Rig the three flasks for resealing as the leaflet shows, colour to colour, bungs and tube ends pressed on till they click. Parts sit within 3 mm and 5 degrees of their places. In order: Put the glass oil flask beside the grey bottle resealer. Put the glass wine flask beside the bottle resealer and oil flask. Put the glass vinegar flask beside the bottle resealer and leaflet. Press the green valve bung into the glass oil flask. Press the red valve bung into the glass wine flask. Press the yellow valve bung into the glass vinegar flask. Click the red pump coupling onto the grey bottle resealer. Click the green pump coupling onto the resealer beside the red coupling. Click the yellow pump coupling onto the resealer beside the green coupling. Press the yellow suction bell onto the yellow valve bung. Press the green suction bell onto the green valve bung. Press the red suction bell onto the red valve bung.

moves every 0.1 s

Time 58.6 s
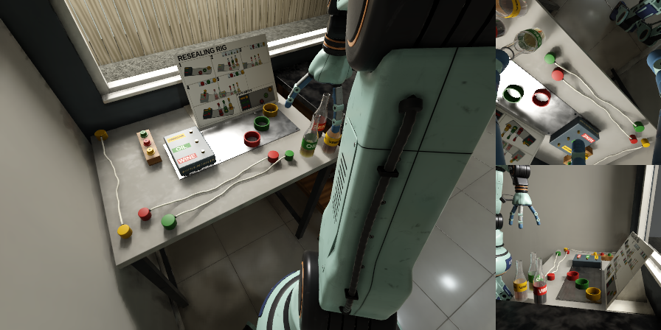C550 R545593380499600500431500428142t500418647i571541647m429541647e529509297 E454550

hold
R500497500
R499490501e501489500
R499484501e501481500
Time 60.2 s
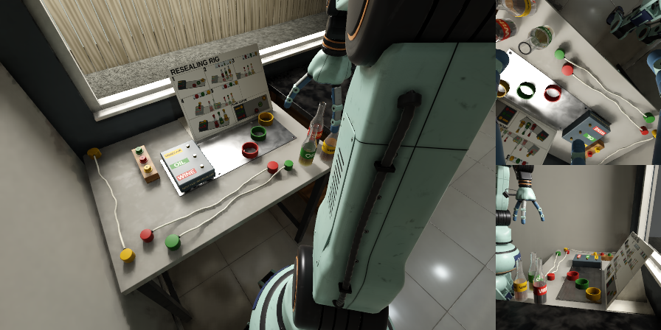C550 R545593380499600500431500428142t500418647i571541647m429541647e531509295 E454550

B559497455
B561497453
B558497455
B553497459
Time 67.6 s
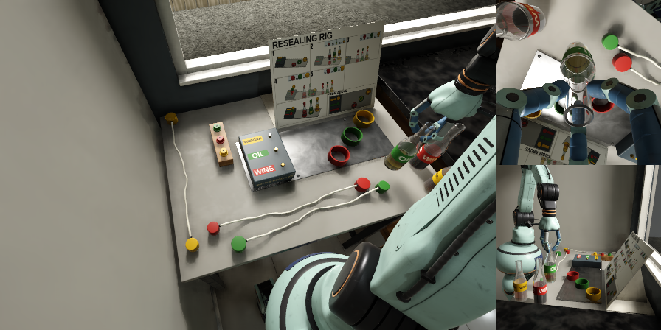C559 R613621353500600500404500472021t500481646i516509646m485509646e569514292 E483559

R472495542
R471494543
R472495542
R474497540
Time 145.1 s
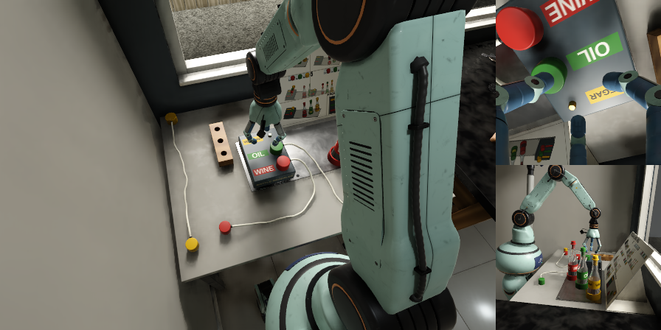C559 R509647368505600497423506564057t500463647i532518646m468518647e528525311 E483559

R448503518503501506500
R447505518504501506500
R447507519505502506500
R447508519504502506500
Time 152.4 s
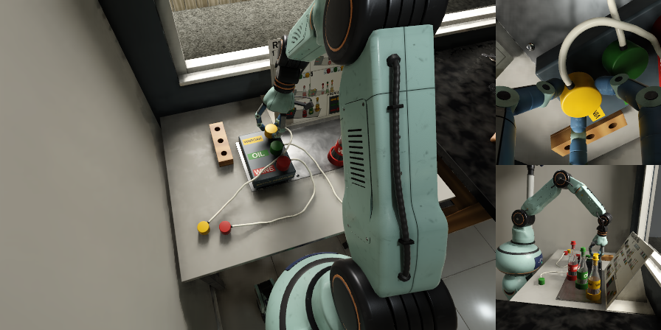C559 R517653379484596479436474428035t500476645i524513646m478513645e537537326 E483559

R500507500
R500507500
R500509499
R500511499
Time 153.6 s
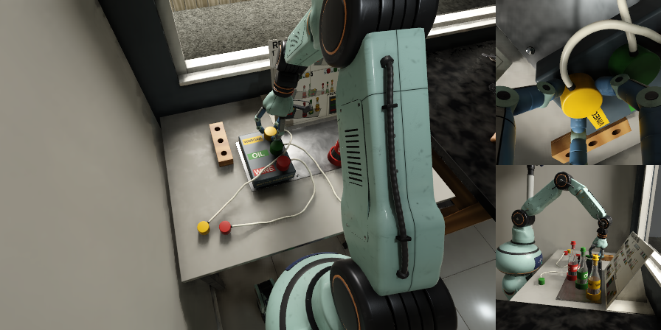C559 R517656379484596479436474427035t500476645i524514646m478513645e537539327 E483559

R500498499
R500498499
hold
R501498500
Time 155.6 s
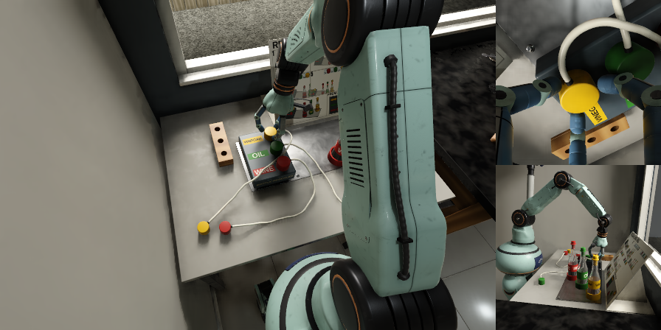C559 R517653379484596479436474428043t500472645i527516645m475514646e537538326 E483559

R499481498501507500500t500492501m493504500
R498483495501513499500t500493501m494504500
R495486491501517499500t500496501
R492490488501519499500
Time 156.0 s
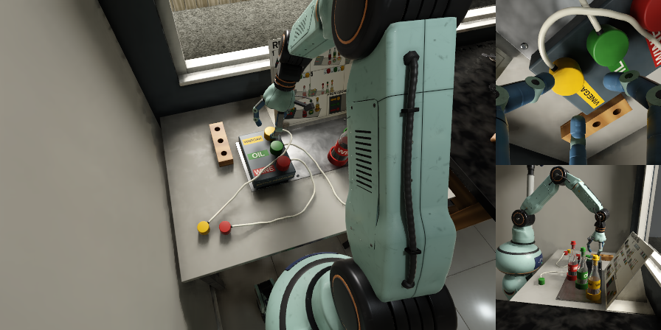C559 R516647376481597484422476442057t500464647i532519646m468518646e537531320 E483559

R491493485500519499500
R490495484500519499500t500499500
R490497484501519499500
R490498484501519499500
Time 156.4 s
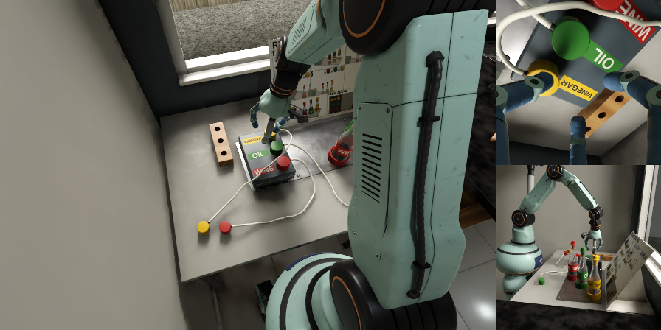C559 R512645369479597491408478466058t500463647i532519646m468518646e536525313 E483559

R490499484500519499500
R490500485500519499500
R490501485500519499500
R489501484500519498500
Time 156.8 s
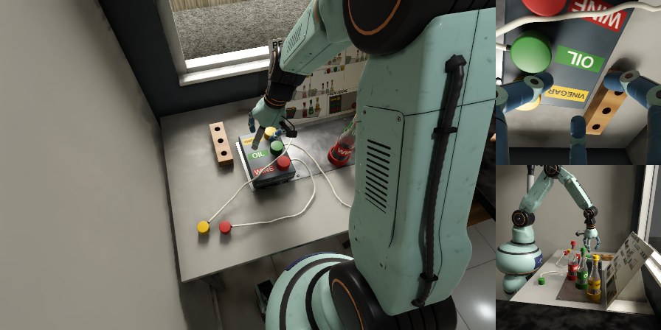C559 R507645363480598497402480494058t500463647i532519646m468518646e535521307 E483559

R489501484500519498500
R490501484500519499500
R490502485500519499500
R489502485500518499500
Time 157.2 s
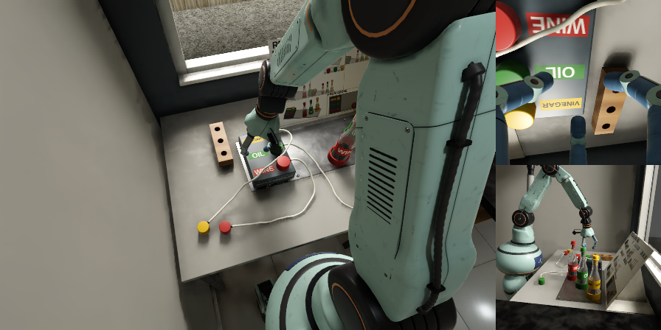C559 R503646357482598502404482519058t500463647i532519646m468518646e533518302 E483559

R489502484500519499500
R490503484499519499500
R490503485499519499500
R489503485499519499500
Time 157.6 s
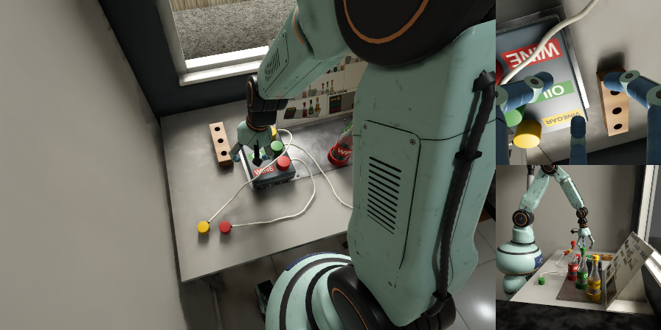C559 R498647349486599507414484549058t500463647i532519646m468518646e530516298 E483559

R489503485499519499500
R489504485499519499500
R489504484499520499500
R489504485499520499500
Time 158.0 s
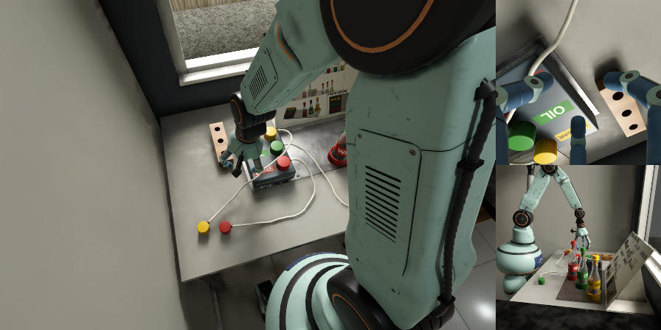C559 R494648343490599509432486572058t500463647i532519646m468518646e527515295 E483559

R490504485499519499500
R490504485499519499500
R489504485498520500500
R489504485498520500500
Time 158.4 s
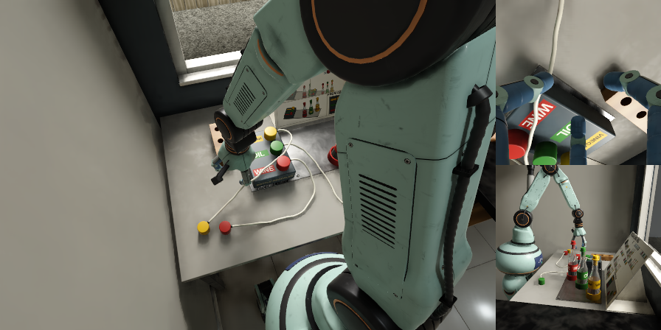C559 R489650336494599510456489589058t500463647i532519646m468518646e523515293 E483559

R489504485498519499500
R489504485499519499500
R490504485499519500500
R490504485498519500500
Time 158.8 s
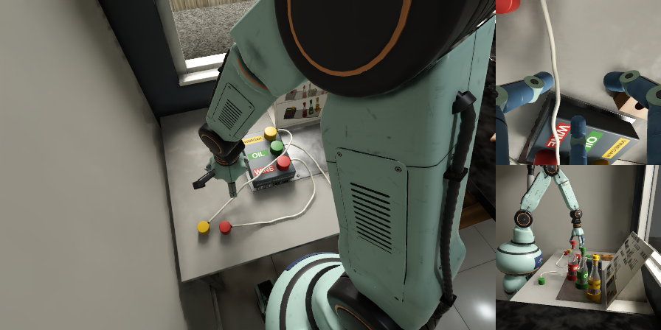C559 R485652330498600509482491598058t500463647i532519646m468518646e520516292 E483559

R490504486498519500500
R489504485498520500500
R490504485498520501500
R490504485499519501500
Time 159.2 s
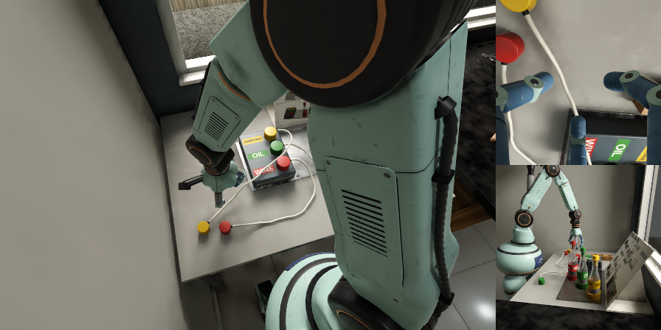C559 R480654323500600507512493599058t500463647i532519646m468518646e516517291 E483559

R490504485499519500500
R489504485498519500500
R490504486498519501500
R490504485498519501500
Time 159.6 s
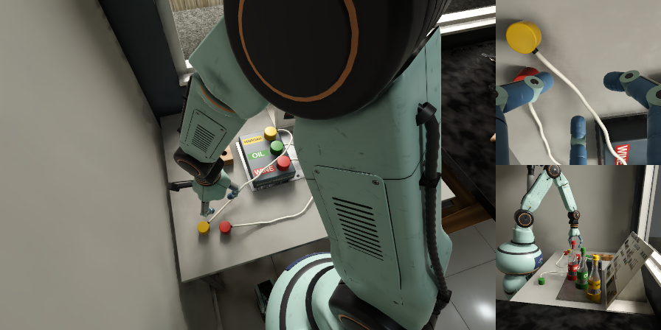C559 R476655317502600505540495592058t500463647i532519646m468518646e512518289 E483559

R490504485498519501500
R490505485499519501500
R490504486499519501500
R490504486498519501500
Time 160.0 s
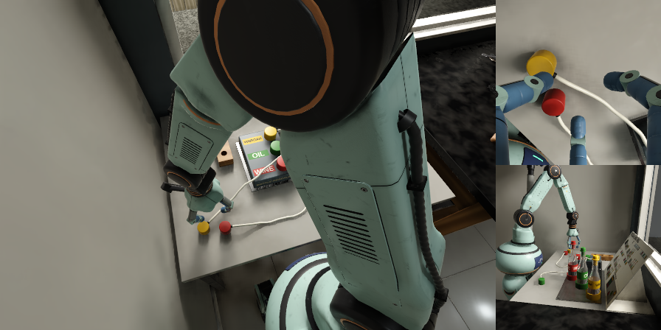C559 R472657310502600502564497576058t500463647i532519646m468518646e508519288 E483559

R490504485498519501500
R490504485499519501500
R490504486499518501500
R492503488499515502500
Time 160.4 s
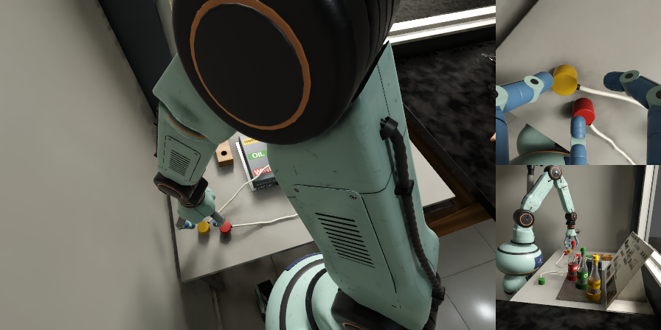C559 R467659304501600500583499556058t500463647i532519646m468518646e505520286 E483559

R495502493499509501500
hold
hold
hold
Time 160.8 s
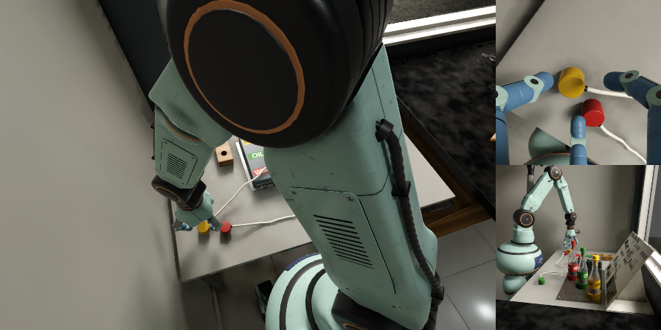C559 R467659303500600500586500551058t500463647i532519646m468518646e504520286 E483559

R500504497t500505500i496498500m504498500
R500509494
R500515494t500505500
R500518495t500505500i497498500m504498500
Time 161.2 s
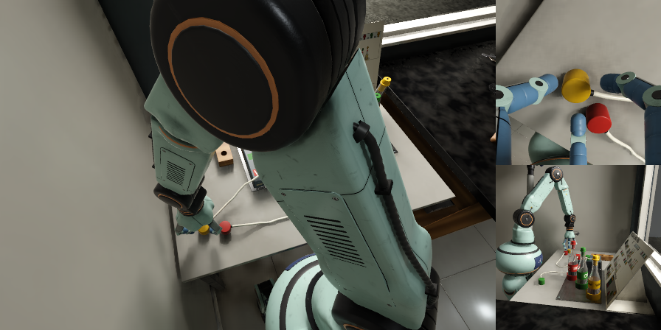C559 R467664301500600500586500552049t500468647i529517646m472516646e501522287 E483559

R500516497t500505500i497498500
R500513499t500505500i497498500m504498500
R500508500t500505500i497498500m504498500
Rt500505500i497498500
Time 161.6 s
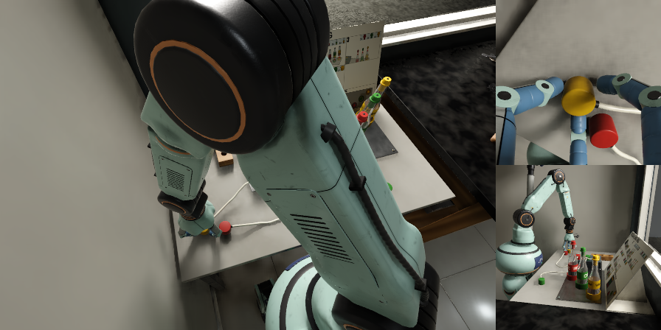C559 R467669300500600500586500552040t500474647i526515646m476514646e497526288 E483559

Rt500505500i497498500m503498500
Rt500505500i497498500m503498500
Rt500505500i497498500m503498500
Rt500505500i497498500m504498500
Rt500501499i499500500m501499500
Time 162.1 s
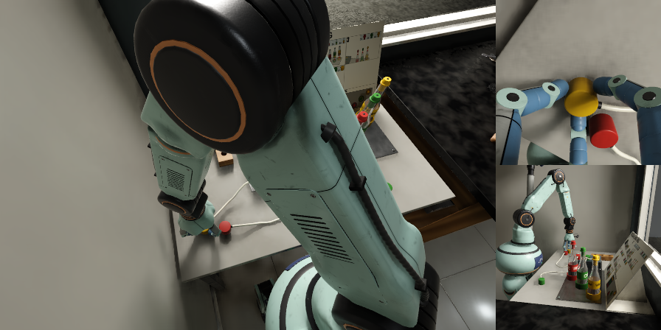C559 R466669300500600500586500552031t500480647i522513646m479512647e497526288 E483559

Rt500505497i494496497m507496497
R500499500t500511495i487492494m513492494
R500492500t500515493i482489491m519489490
R501483500500499500500
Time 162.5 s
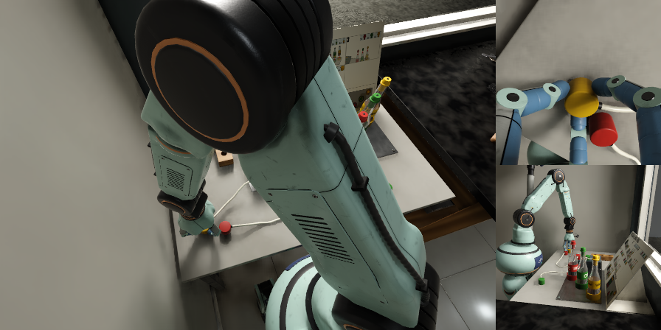C559 R467667300500600500586500551028t500481646i521512646m480512646e498525288 E483559

R503471504500493501500
R507462509500487500500t500509496i488494495m512493494
R513456515500483500500t500510496m513492494
R518456521500481500500t500511495i485492494m515491493
